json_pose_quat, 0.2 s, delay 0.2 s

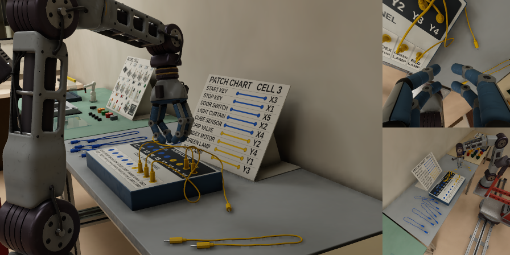R 696 160 183, -7 -20 -98, 58 -80 12, 18, tips 18 -17 147, 18 17 146, -18 17 147, -18 -17 146. Base. Camera 203 -1000 510, 42 88 -23, 90 -44 -6
{"arm": {"position": [0.696, 0.160, 0.183], "rotation": [0.084, 0.947, 0.303, -0.064], "gripper": 0.018, "thumb": [0.018, -0.017, 0.147], "index": [0.018, 0.017, 0.146], "middle": [-0.018, 0.017, 0.147], "ring": [-0.018, -0.017, 0.146]}, "base": [0.000, 0.000, 0.000]}

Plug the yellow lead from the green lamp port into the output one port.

{"arm": {"position": [0.745, 0.101, 0.180], "rotation": [0.145, 0.903, 0.350, -0.199]}}
